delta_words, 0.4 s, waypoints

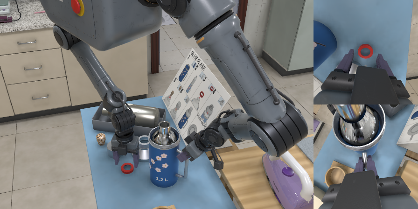R 87 867 887, -46 82 35, 62 1 78, 13. L -123 988 979, 0 100 0, -98 0 21, 68. Base. Camera 1030, 0 59 81, 100 1 0

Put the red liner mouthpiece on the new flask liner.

R right 0 tipaway 0 close 12 L right 1 down 28 away 1 B500500500
